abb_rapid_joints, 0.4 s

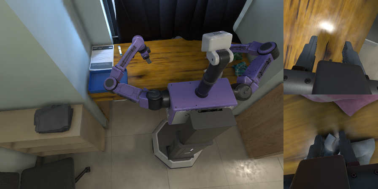R joints 123 45 26 98 -52 -59 55, 504 -323 14, 0 -1 -100, -11 -99 1, 31. L joints 72 65 120 108 -46 -109 -3, 489 239 191, 6 -34 -94, -99 -17 0, 50. Torso joints 666. Base. Camera -342 318 1179, 47 0 -88, -8 -100 -4
T_ROB_R: MoveAbsJ [122.7,45.1,26.5,98.4,-52.4,-59.5,54.9], vmax, fine, tool0;
T_ROB_R: g_MoveTo 31.0;
T_ROB_L: MoveAbsJ [71.6,64.7,120.5,107.9,-45.5,-109.3,-2.6], vmax, fine, tool0;
T_ROB_L: g_MoveTo 50.3;
Set_torso [666.3];
Set_base [0.0,0.0,0.0];

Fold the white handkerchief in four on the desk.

T_ROB_R: MoveAbsJ [122.2,45.2,26.7,98.2,-52.2,-59.1,54.4], vmax, fine, tool0;
T_ROB_R: g_MoveTo 21.0;
T_ROB_L: MoveAbsJ [71.7,64.6,120.5,107.8,-45.5,-109.4,-2.6], vmax, fine, tool0;
Set_base [0.2,0.0,0.0];
